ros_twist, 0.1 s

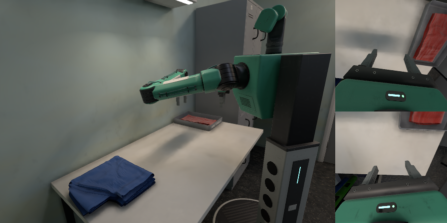R 354 100 251, 1 0 -100, 78 -63 0, 80. L 490 353 253, 2 0 -100, 62 -79 1, 80. Base. Camera -739 725 572, 94 -20 -29, -22 -97 -4

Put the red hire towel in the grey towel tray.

right_twist: {linear: {x: -0.063, y: -0.005, z: 0.006}, angular: {x: 0.05, y: 0.01, z: 0.09}}
right_gripper: {position: 0.080}
left_twist: {linear: {x: -0.093, y: 0.032, z: 0.003}, angular: {x: 0.00, y: 0.00, z: 0.00}}
left_gripper: {position: 0.080}
cmd_vel: {linear: {x: 0.000, y: 0.000}, angular: {z: 0.00}}
